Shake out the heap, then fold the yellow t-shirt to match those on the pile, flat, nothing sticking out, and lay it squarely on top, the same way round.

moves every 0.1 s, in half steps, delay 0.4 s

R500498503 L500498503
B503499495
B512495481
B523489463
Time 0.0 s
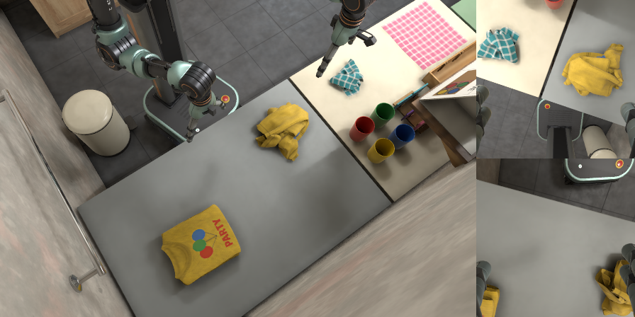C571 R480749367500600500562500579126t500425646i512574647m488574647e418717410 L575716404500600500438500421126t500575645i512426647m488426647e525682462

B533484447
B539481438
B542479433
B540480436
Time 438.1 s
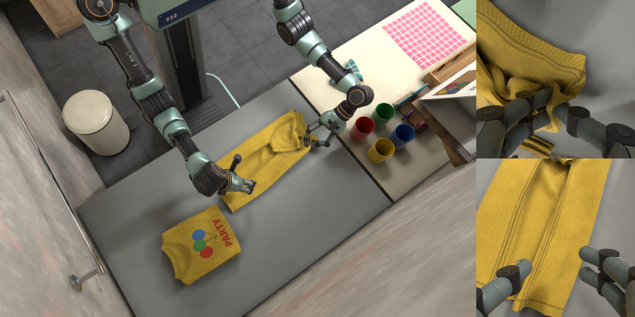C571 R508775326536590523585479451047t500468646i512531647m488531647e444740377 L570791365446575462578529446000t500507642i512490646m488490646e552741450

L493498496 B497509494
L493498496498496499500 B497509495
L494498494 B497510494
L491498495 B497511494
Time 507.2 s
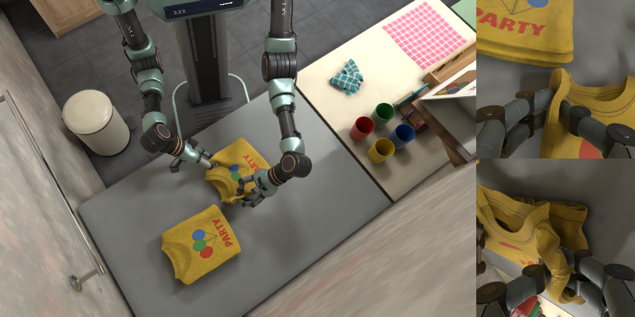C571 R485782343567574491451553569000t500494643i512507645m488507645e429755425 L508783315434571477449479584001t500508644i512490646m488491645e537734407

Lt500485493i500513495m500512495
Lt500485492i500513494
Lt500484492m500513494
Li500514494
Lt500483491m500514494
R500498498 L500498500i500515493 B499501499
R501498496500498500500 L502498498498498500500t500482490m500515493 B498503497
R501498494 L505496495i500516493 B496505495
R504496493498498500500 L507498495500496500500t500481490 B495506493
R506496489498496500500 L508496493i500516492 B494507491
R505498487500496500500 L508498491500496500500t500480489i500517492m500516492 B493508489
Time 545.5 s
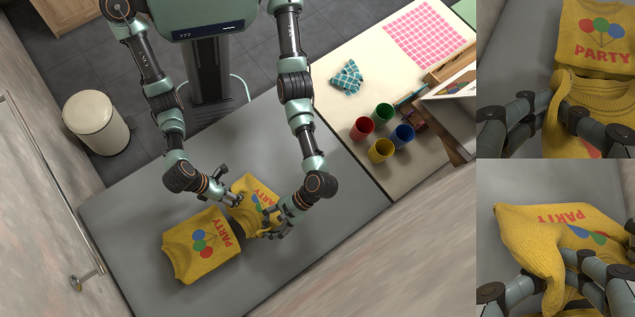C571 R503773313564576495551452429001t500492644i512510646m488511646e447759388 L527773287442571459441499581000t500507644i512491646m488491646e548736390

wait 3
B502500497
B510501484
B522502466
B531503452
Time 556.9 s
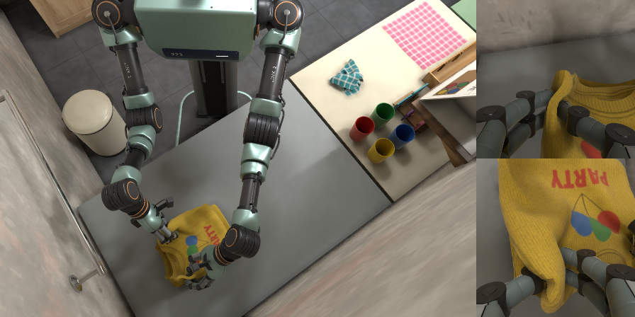C571 R454768284539588471538456418001t500492644i512510646m488511646e431754371 L471769253438570465459510591000t500507644i512491646m488492646e521732352

R494508500498502504500 L492508502494498498500
R496504500 L496504500
L498500502
hold
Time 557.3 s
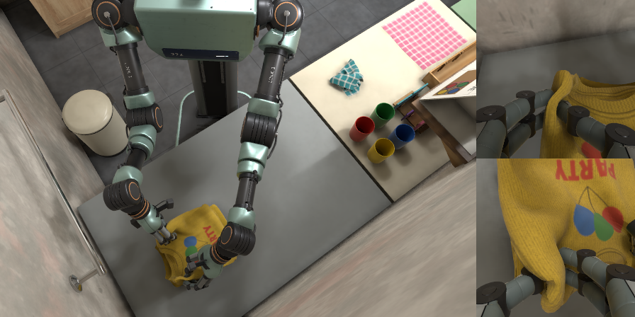C571 R453771284536588470538456419001t500492644i512510646m488511646e432755372 L469771252440570461458515590000t500507644i512491646m488492646e520734353

hold
hold
hold
hold
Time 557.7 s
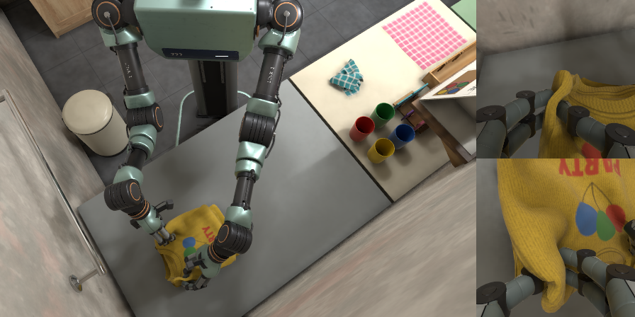C571 R452772283534589469539456419001t500492644i512510646m488511646e432756373 L468773251441569458457517589000t500507643i512491646m488492646e519736354

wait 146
R500506504 L502504504498498500500
R502514504 L502510504498498498500
R502518504 L500514504498498498500
R500518504 L500512502496498498500
R500518504i500492497 L502516504496498498500
R500516504 L502512504
R500510504 L502506502498500498500
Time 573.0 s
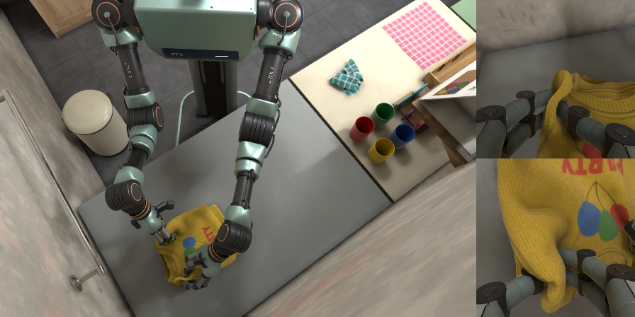C571 R452774283534589469539456419001t500492644i512510646m488511646e432757374 L468774252442569457457518588000t500507643i512491646m488492646e519737355

hold
R498500504502500502500t500504498i500495498m500495498 L502498500498498498500t500487493i500512495m500512495
R498500506t500497500i500501499m500500499 L502496498t500499499i500502499m500502499
R498498506504500504500t500489501i500508500m500507500 L504496498498498498500t500511502i500492501m500492501
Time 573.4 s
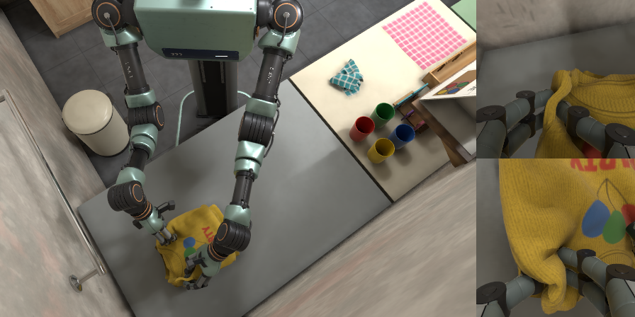C571 R452778284534588469539456419001t500492644i512510646m488511646e432758375 L468777251443569455456520587000t500507643i512491646m488491646e518739356

R496498508t500492502i500505501m500504501 L504496496496498498500t500509502i500494501m500494501
R496498508504498504500t500487501i500511501m500510501 L504496496496498498500t500515502i500488501m500487501
R496500508t500492501i500505501m500505501 L502494498496498498500t500509501i500495500m500495500
R496498508504500502500t500486501i500508500m500507500 L504492498496498498500t500514501i500492500m500491500
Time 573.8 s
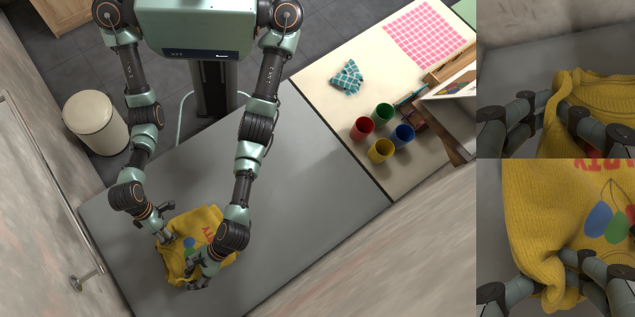C571 R452778284534589469539457418004t500490644i512511646m488512646e432758375 L469777251444569454455522587001t500508644i512491646m488491646e518739356

R497498510504500502500t500489501i500503500m500503500 L502496498496498498500t500509500i500497500m500497500
R495498512504500504500t500485501i500506500m500506500 L504494496t500512500i500494500m500494500
R495498512504500504500t500488501i500504500m500504500 L504494496496500496500i500495500m500496500
R495498514504500504500t500487501i500507500m500507500 L506494494496498496500t500509500i500494500m500495500
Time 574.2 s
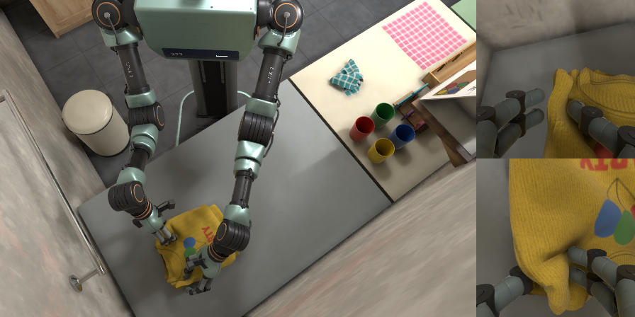C571 R451778286532591472541460418022t500481645i512520647m488520647e432757375 L469776249446568451454525585023t500521645i512481647m488481647e518739356

R495494514504500502500t500498500 L504494496
R495494516504500502500t500500499i500506500m500506500 L504492496498498498500t500503500i500498500
R493492516504500502500t500502500 L506492494496498498500t500500499
R493492516 L506490492496498498500t500498500
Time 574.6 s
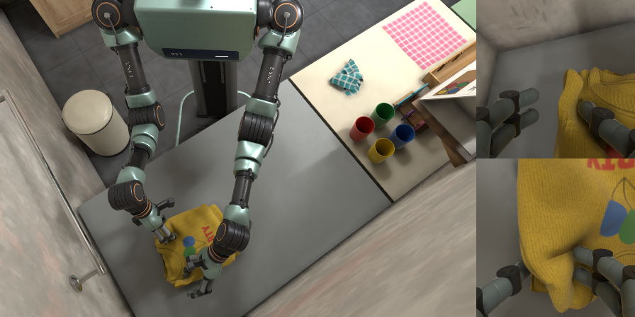C571 R450778288530592475541464416042t500467646i512526647m488526647e432757375 L470776248447568449454528584041t500533645i512475647m488475647e518738356

R493492516502500504500 L506488492496498498500t500496500
R497494510 L504490496t500495501
Lt500495501
R500496502 Lt500496500
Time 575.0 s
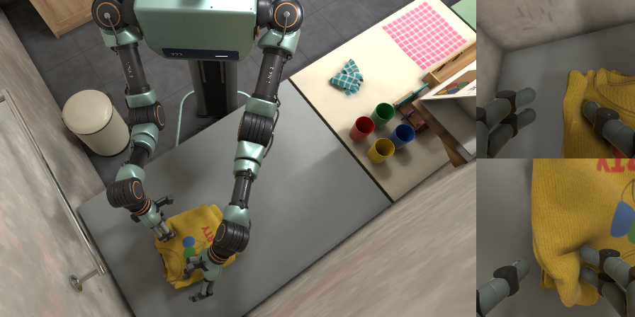C571 R449777291529593478542467415050t500465645i512532647m488532647e433758375 L471775246449568447453530583047t500536645i512472647m488473647e518737355

Lt500496500
hold
hold
hold
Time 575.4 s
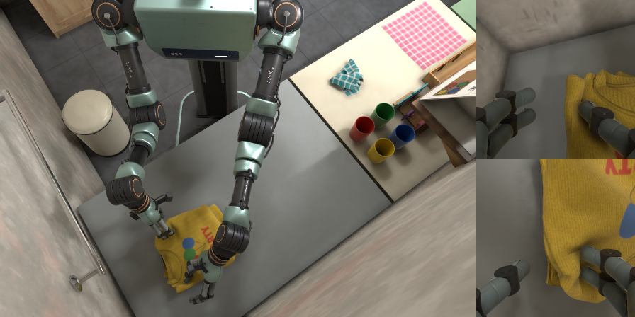C571 R448776292527594478542468415050t500466646i512533647m488533647e433758376 L472774245450567446453531582042t500531646i512472647m488473647e518736355

Lt500499499
hold
hold
hold
hold
hold
hold
Lt500500501
hold
hold
hold
hold
Lt500500499
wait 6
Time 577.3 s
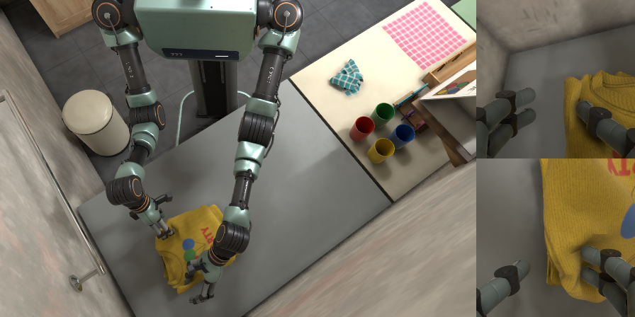C571 R448776292527594478542468415050t500466646i512533647m488533647e433758375 L472774245450567446453531582040t500529646i512472647m488473647e518736355

hold
hold
hold
hold
hold
hold
hold
hold
Lt500500501
hold
hold
Lt500499500
hold
hold
hold
hold
Lt500499499
hold
hold
hold
hold
hold
hold
hold
hold
hold
hold
hold
hold
hold
hold
Lt500500501
hold
hold
hold
hold
hold
Lt500500499
hold
hold
hold
hold
Lt500499500
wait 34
Lt500499501
hold
hold
Lt500499500
R500494504500500498500 L502492504
R498484508496500494500 L504482504
R495474510492500492500 L506472506t500500499
R495468512491500490500 L506466508
R495470512491500490500 L507468510
R495472514491500490500 L509468510502502500500
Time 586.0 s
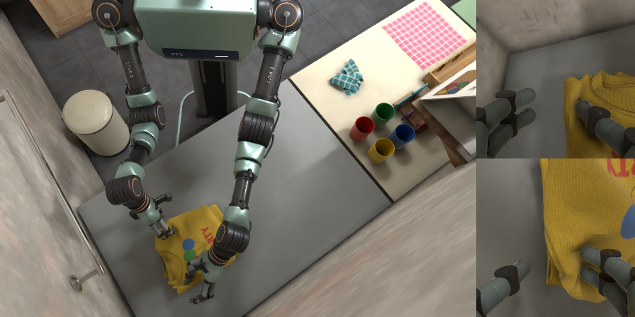C571 R448775292528593478542468415050t500466646i512533647m488533647e433758375 L472773245450567446453531582039t500529646i512472647m488473647e518736355

R495476514489500491500 L511470511
R493476512489500491500 L513470513504502500500
R493478512489500491500 L515474517
R493478514491500490500 L517472517504500502500
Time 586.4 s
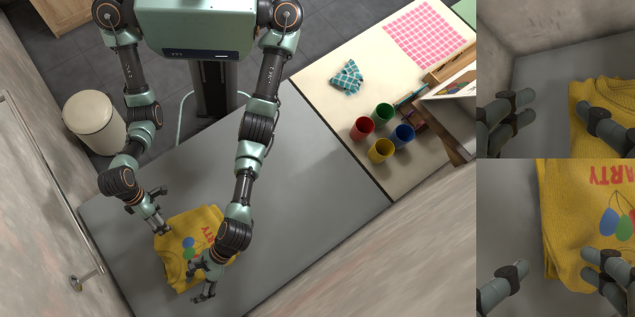C571 R447770294534590472539459418050t500466646i512533647m488533647e430760377 L473767246450567446453531583039t500529645i512472647m488473647e518737355

R493480514491500490500 L519474521504502502500
R491480515489500491500 L519476523506502500500
R491484515492500492500 L519480523
L511486515
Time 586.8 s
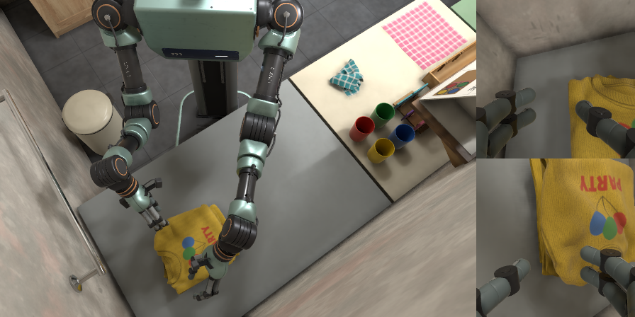C571 R446765296540585466536451421050t500466646i512533647m488533647e427763380 L476762248449569448454529584039t500529645i512472647m488473647e519738355

R500496504498500498500
hold
hold
R500498502
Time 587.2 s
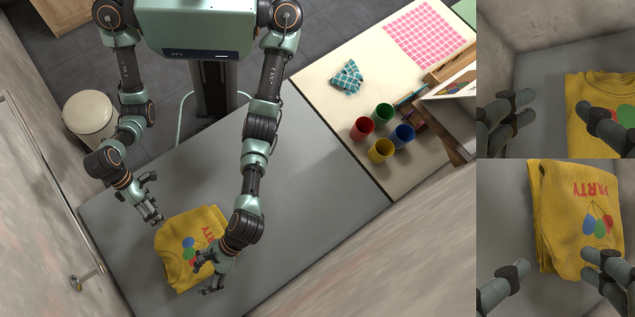C571 R444762299545580461533444424050t500466646i512533647m488533647e423766383 L480758252449570450455527585039t500529645i512472647m488473647e521740356

hold
B500500507
B501499522
B502499538
B503498543
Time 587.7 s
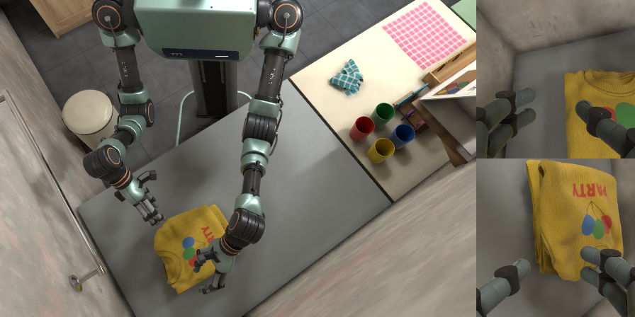C571 R445762299545580460533444424050t500466646i512533647m488533647e422766383 L480757252449570451455527585039t500529645i512472647m488473647e521740356

B502499532
hold
hold
hold
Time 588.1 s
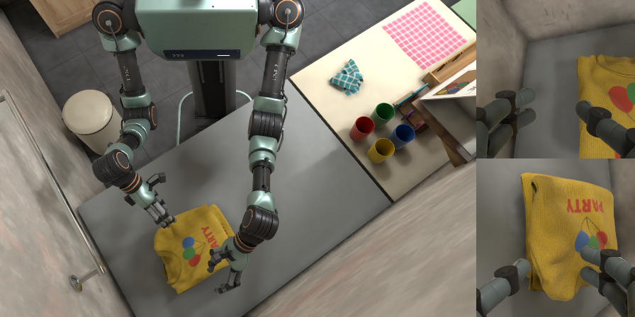C571 R455762296548580464538444427050t500466646i512533647m488533647e425766380 L493757252453570447448527581039t500529645i512472647m488473647e525740359

hold
hold
hold
hold
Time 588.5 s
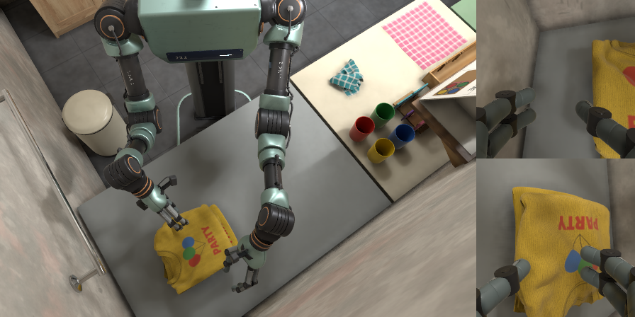C571 R461761295549580466541444428050t500466646i512533647m488533647e429766376 L501757253455570445445527579039t500529645i512472647m488473647e530741361

hold
R500500492504502504500t500506500i500494500m500493500 L507492518t500506500i500495500m500494500
R503504482508502506500t500512500i500488500m500487500 L514488531500502498500t500511500i500490500m500489500
R505506478512502509500t500512500i500487500m500487500 L520486537498502496500
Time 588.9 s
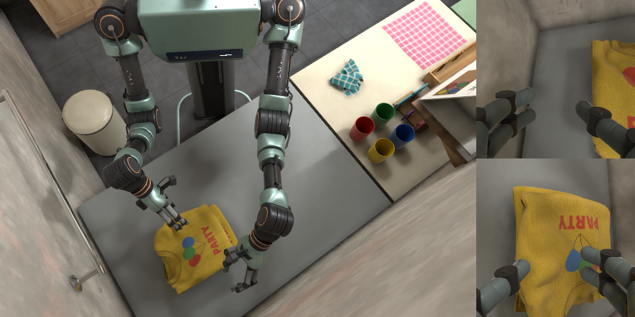C571 R461762295549580466541444428050t500466646i512533647m488533647e429766376 L501757253455570445445527579039t500529645i512472647m488473647e530740361

R503506480512504509500t500512500i500488500 L518486537498504496500t500506500
R503506482510504509500t500507498i500494498m500494498 L516488537t500502500
R503508484510504509500t500503500i500497500m500496500 L516488537500502498500
R503508486510504509500t500506498i500495498m500494498 L518488537500502498500
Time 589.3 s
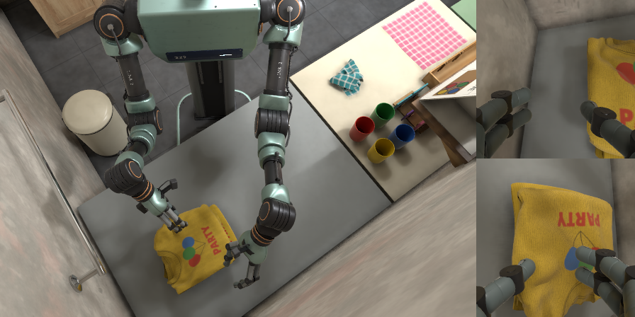C571 R461762293547583468542448426035t500473646i512525647m488525647e430764374 L503756256455571445446527580053t500536645i512466647m488466647e530743362

R503510490512504509500t500513496i500490497m500490497 L518488535500504496500
R502512492511502511500t500502499i500498499m500498499 L516492535500504496500
R502514494509502511500t500496502i500503502m500503502 L516492535
R502516494509502511500i500505502m500505502 L516494537500502498500
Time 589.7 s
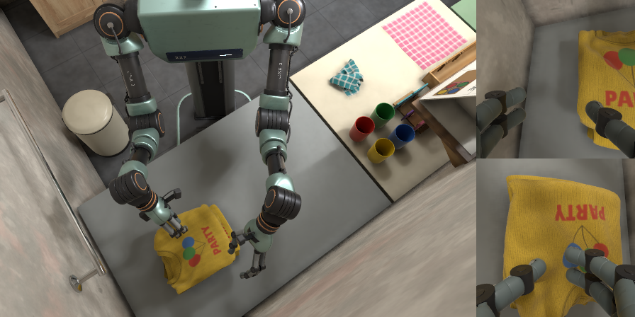C571 R461765289540588474543456421019t500482645i512517646m488517646e433760369 L506754264456571445448529580060t500539645i512463647m488462647e531749366

R502516496509502511500 L516494537498502496500
R502516496509502511500 L516498537
R502516500510502509500 L516498535498500498500
R502516500506502504500 L514498535500500498500
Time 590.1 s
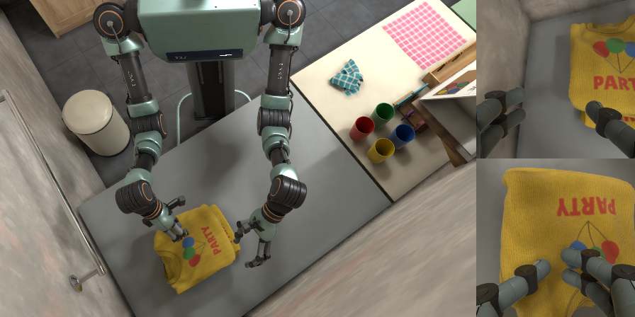C571 R462768287534592480544466417012t500485644i512514646m488514646e435756366 L510752270456572446450530581060t500539645i512462647m488462647e533753369

R500516502 L514498537498500496500
R498514502 L514498537498498496500
R498510502 L514498537498498496500
L514496535
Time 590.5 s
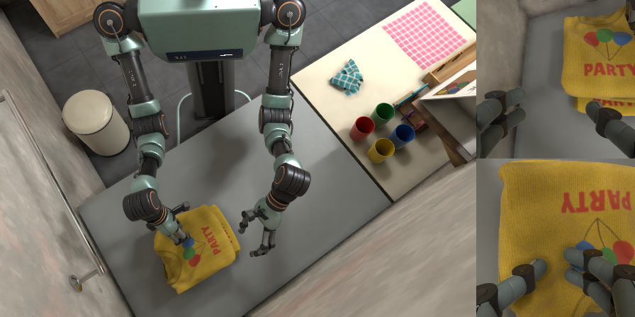C571 R462772286528595487545475414016t500483646i512516646m488516647e438753364 L513752277457572445451532581060t500539645i512462647m488462647e534757373

L514498533500500498500
L514498535498498496500
L514498535
R500494504498500500500 L514498537498500496500
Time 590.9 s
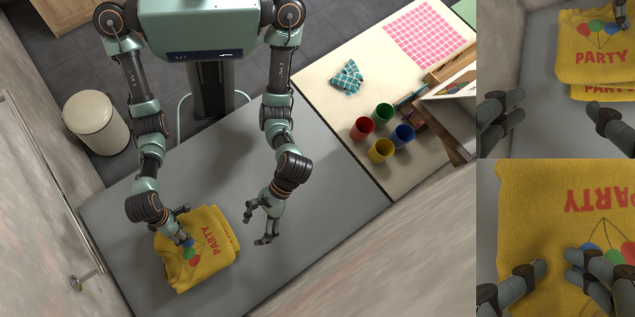C571 R462774286527595487545475414016t500483646i512516646m488516647e438754365 L516752285460573444451535580060t500539645i512462647m488462647e535761377

R500488504496500498500 L514498535
R500480502496500498500 L514498535498498496500
R498474502494502498500t500495500i500504500m500504500 L512498531
R494468498492504498500t500493500i500507500m500507500 L507498520
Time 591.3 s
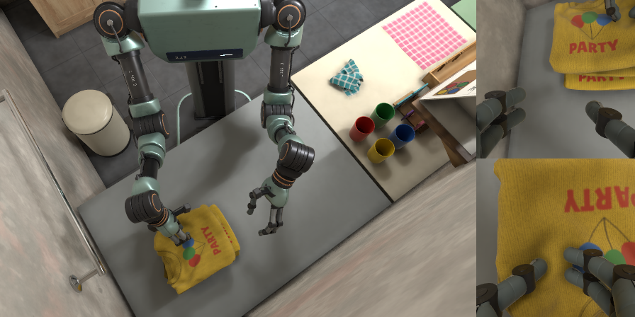C571 R462774286527595487545475414016t500483646i512516646m488516647e437754365 L520752291462573443451536579060t500539645i512462647m488462647e537764381

R490468495492504498500
R484466491492506500500
R482470491492506500500
R483478489492506500500
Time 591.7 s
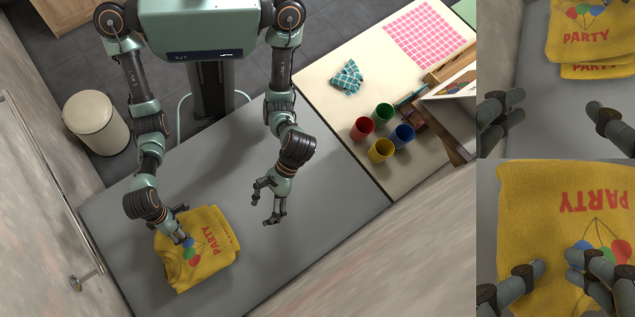C571 R462770286529594483544471415020t500481646i512518646m488518647e438754365 L522752298464573442451538579060t500539645i512462647m488462647e539767385

R481484487492506502500t500496500i500504500m500504500
R479492483494508506500t500487500i500512500m500512500
R477496479497508510500t500480500i500520500m500520500
R475500475499508512500t500483500i500518500m500518500
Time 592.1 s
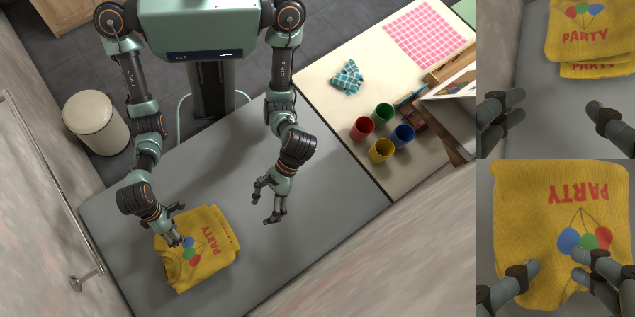C571 R459764284528593476540466415030t500476646i512523646m488523647e436754364 L523752298464573442451538579060t500539645i512462647m488462647e539768386

R474500470501508512500
R472502468501508512500
R470502466499508512500t500498500
R468502468499510514500
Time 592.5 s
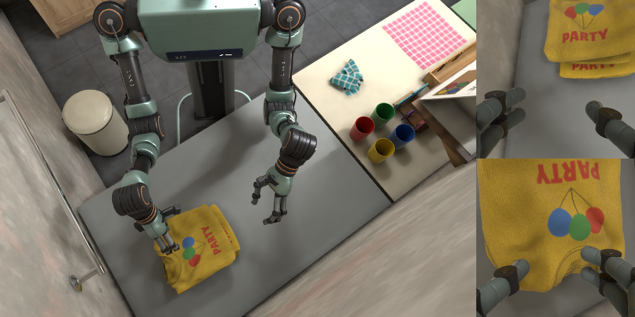C571 R454763279523593472537465414058t500462646i512536647m488537647e435752363 L522752298464573442451538579060t500539645i512462647m488462647e539768386

R470502468499510514500
R474504472499508512500
R477506475499508512500
R481508479501508510500
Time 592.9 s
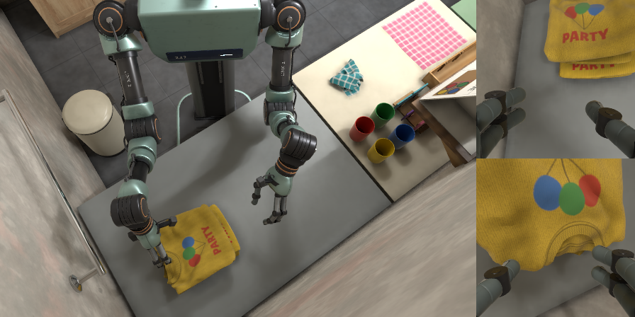C571 R448764272513595472535469412072t500455646i512544646m488544647e433748359 L522752298464573442451538579060t500539645i512462647m488462647e539768386

R485510483504506508500
R485514485506504506500
R487520485506504506500
R487524487506504506500
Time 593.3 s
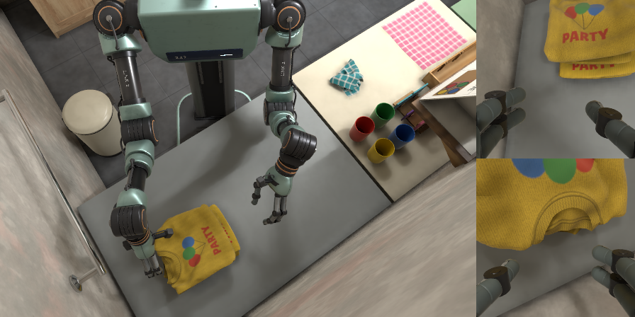C571 R442766266503596472532473409073t500455646i512544646m488544647e432743355 L522752298464573442451538579060t500539645i512462647m488462647e539768386

R489528489506504506500
R488530491504504506500
R490530493504504506500
R494518498
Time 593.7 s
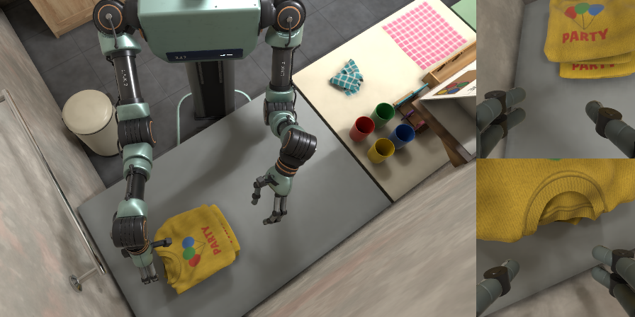C571 R439770263497597476530478407073t500455646i512544646m488544647e432738352 L522752298464573442451538579060t500539645i512462647m488462647e539768386

R498504502502502502500
hold
hold
hold
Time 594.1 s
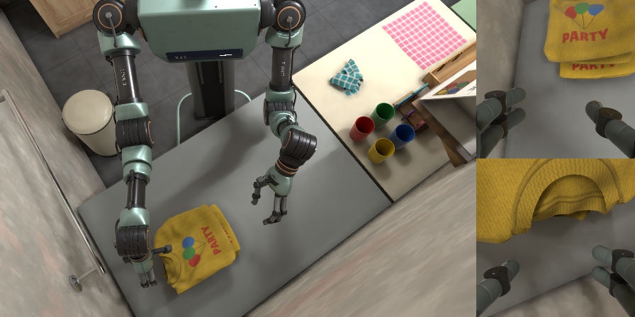C571 R437776260492598480529483406073t500455646i512544646m488544647e432735350 L522752298464573442451538579060t500539645i512462647m488462647e539768386

hold
R500498502
L500498500
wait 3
R502502500498504498500t500508500i500491500m500492500
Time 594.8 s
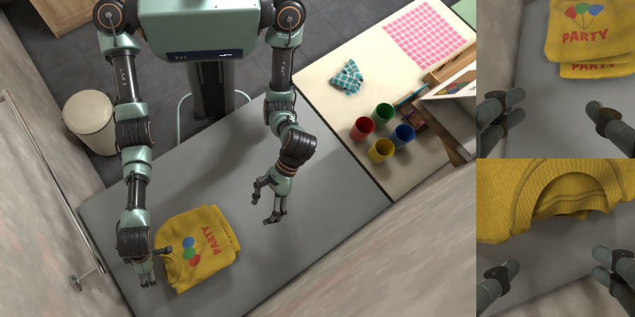C571 R437776260492598480528483405073t500455646i512544646m488544647e432734350 L522752298464573442451538579060t500539645i512462647m488462647e539768386

R504504496498508496500t500512500i500488500m500488500
R504508496498508496500t500512500i500488500m500488500
R504506496498508496500t500512500i500488500m500488500
R504508496498510496500t500511500i500489500m500488500
R502506496498510496500t500507498i500495499m500495499
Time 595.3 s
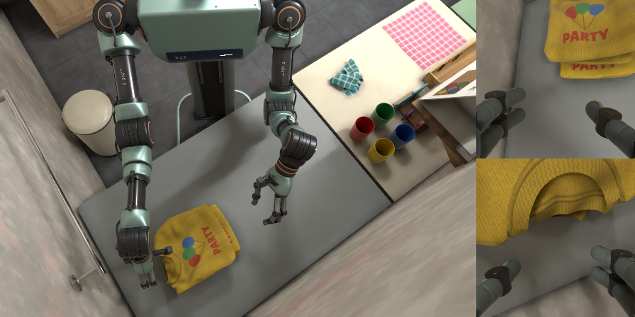C571 R438777260492598480526483405066t500458646i512541647m488541647e432734350 L522752298464573442451538579060t500539645i512462647m488462647e539768386

R502508498500510494500t500503500i500498500m500497500
R502508500500508494500t500506498i500496499m500496499
R502506500498508496500t500514497i500490498m500489498
R502508500498508496500t500502500i500499500m500499500
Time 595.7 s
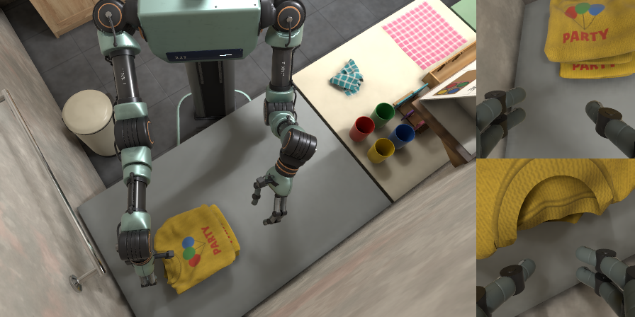C571 R439779258494598480519481404037t500473646i512527647m488527647e432732349 L523752298464573442451538579060t500539645i512462647m488462647e539768386

R502510500t500506499i500495499m500494499
R500510500t500493502i500503501m500503501
R502512500i500502501
R502512502
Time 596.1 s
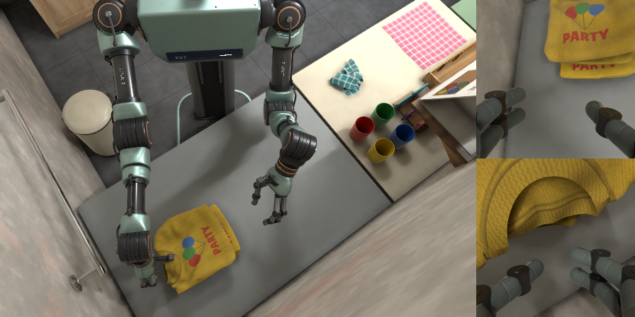C571 R439781258496598479513480403021t500482643i512521645m488520645e431731349 L522752298464573442451538579060t500539645i512462647m488462647e539768386

R502510502
R500506502
R502502504
R506498506
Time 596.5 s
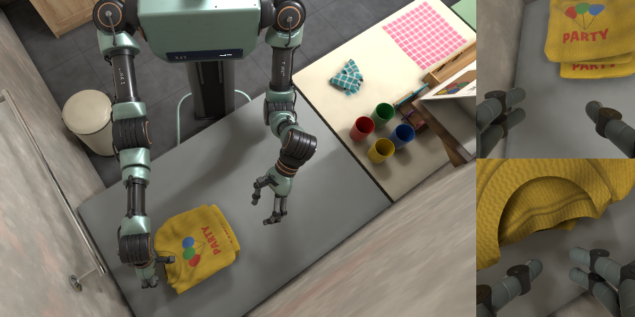C571 R439784257496598480511480403027t500478645i512522646m488521646e431730348 L522752298464573442451538579060t500539645i512462647m488462647e539768386

R510498507
R512496509
R512498509
R512498509
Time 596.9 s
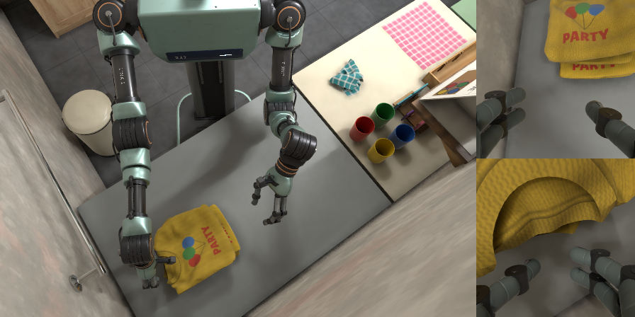C571 R440785257496598480511480403029t500476645i512523646m488522646e431729348 L522752298464573442451538579060t500539645i512462647m488462647e539768386

R510498509
R510498507
R508498504500498500500
R508498504500496502500
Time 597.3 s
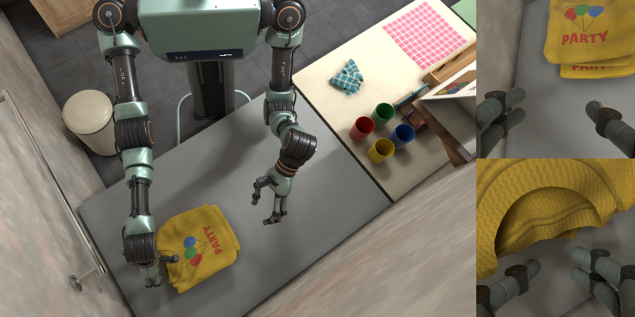C571 R442785258496598480511480403029t500476645i512523646m488522646e432731349 L522752298464573442451538579060t500539645i512462647m488462647e539768386

R508498504
R508498506500498500500t500499500
R506498504500498500500
R506498504
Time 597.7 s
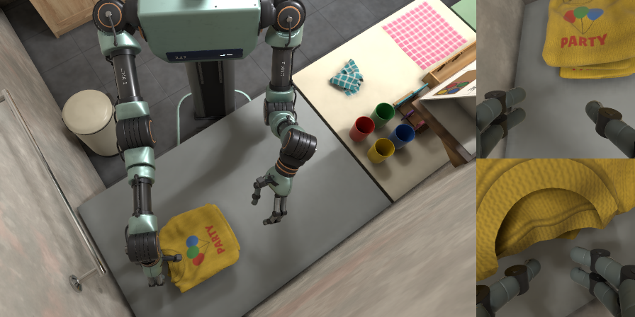C571 R444785258496598480512480403029t500476645i512523646m488522646e433731349 L522752298464573442451538579060t500539645i512462647m488462647e539768386

R506496504498496500500
R506498504
R504498504500498500500
hold
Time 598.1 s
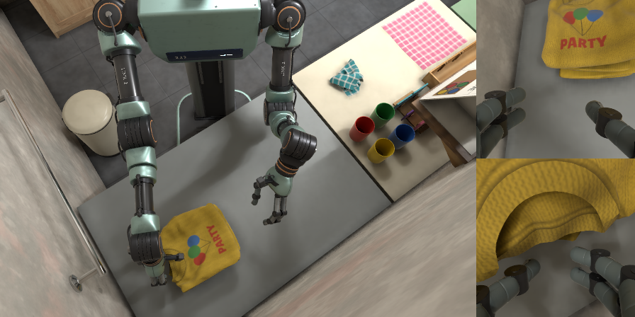C571 R445785258496598480514481403030t500476645i512523646m488522646e434731349 L522752298464573442451538579060t500539645i512462647m488462647e539768386

Rt500500501
hold
R498496502
R494496500
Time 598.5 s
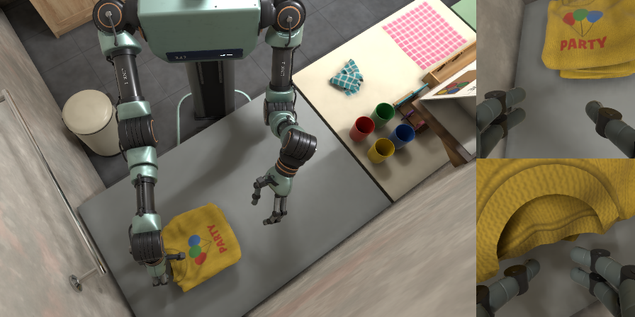C571 R446785259496598480516480403030t500476645i512523646m488522646e435731349 L522752298464573442451538579060t500539645i512462647m488462647e539768386

R486492497
R484488499
R484484501t500497499i500504500m500504500
R488482503496498500500t500493499i500508500m500508500
R490478505494496500500
